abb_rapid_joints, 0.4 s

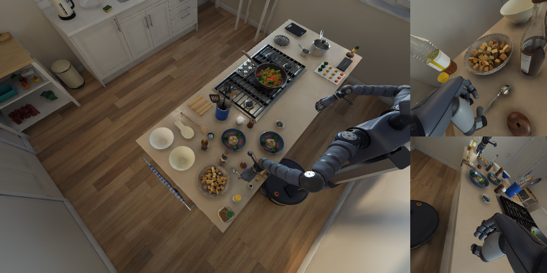R joints 57 65 -84 113 96 -45 -50, 399 -197 1028, 0 0 -100, 9 100 0, 16, tips 15 32 124, 21 63 126, 4 63 126, -13 63 121, -28 65 109. L joints 62 108 -115 104 44 -47 133, 189 662 988, 12 -11 -99, 23 -96 14, 10, tips 17 -29 106, 17 -65 108, 6 -43 74, -10 -41 65, -21 -39 59. Torso joints 905. Base. Camera 71 1067 2210, 37 -20 -91, -41 -91 3
T_ROB_R: MoveAbsJ [56.6,65.3,-84.2,112.8,95.8,-45.0,-50.1], vmax, fine, tool0;
T_ROB_R: g_MoveTo 16.2;
T_ROB_R: Set_thumb [15.2,31.5,124.4];
T_ROB_R: Set_index [20.7,62.7,125.7];
T_ROB_R: Set_middle [3.7,62.6,125.6];
T_ROB_R: Set_ring [-12.6,63.0,121.1];
T_ROB_R: Set_little [-27.7,64.6,109.3];
T_ROB_L: MoveAbsJ [62.2,108.5,-115.1,103.9,43.6,-47.0,133.0], vmax, fine, tool0;
T_ROB_L: g_MoveTo 9.6;
T_ROB_L: Set_thumb [17.4,-29.2,106.2];
T_ROB_L: Set_index [17.5,-64.6,108.1];
T_ROB_L: Set_middle [6.4,-43.0,73.9];
T_ROB_L: Set_ring [-9.6,-40.9,65.0];
T_ROB_L: Set_little [-21.4,-38.9,59.3];
Set_torso [905.1];
Set_base [0.0,0.0,0.0];

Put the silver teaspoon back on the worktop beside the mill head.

T_ROB_R: MoveAbsJ [56.6,65.2,-84.2,112.8,95.8,-45.0,-50.0], vmax, fine, tool0;
T_ROB_R: g_MoveTo 16.0;
T_ROB_R: Set_thumb [15.3,31.6,124.3];
T_ROB_R: Set_index [20.0,63.0,125.7];
T_ROB_R: Set_middle [3.7,62.4,125.5];
T_ROB_R: Set_little [-28.0,64.5,109.3];
T_ROB_L: MoveAbsJ [61.0,114.6,-107.4,108.4,48.8,-51.0,125.3], vmax, fine, tool0;
T_ROB_L: g_MoveTo 9.7;
T_ROB_L: Set_thumb [17.3,-29.1,106.2];
T_ROB_L: Set_index [17.4,-64.3,108.1];
T_ROB_L: Set_middle [6.4,-43.2,73.8];
T_ROB_L: Set_ring [-9.6,-39.9,65.5];
T_ROB_L: Set_little [-21.2,-39.0,58.8];
